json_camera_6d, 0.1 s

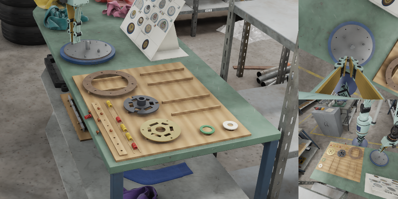R -327 -273 2111, -4 87 49, 66 39 -65, 10. Base. Camera 919, 4 -87 -50
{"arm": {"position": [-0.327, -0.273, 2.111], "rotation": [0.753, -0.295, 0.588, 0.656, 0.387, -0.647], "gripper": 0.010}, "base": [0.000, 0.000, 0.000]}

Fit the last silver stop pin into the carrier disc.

{"arm": {"position": [-0.328, -0.257, 2.122], "rotation": [0.754, -0.303, 0.583, 0.656, 0.398, -0.642], "gripper": 0.000}, "base": [0.000, 0.000, 0.000]}
